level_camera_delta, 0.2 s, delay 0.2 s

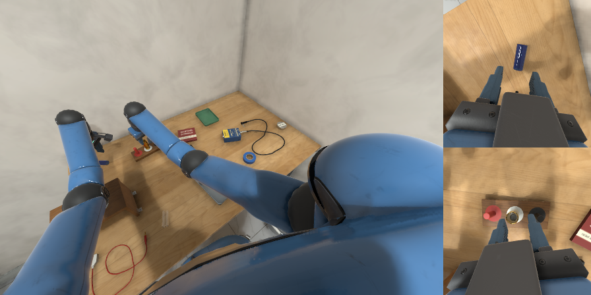R -391 561 511, -28 94 21, 61 0 79, 39. L -595 571 416, -23 97 0, 1 0 100, 50. Base. Camera 1438, 0 78 63, 100 0 0

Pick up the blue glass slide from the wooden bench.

R538468512500500500500 L508503505500499500500 B500500500
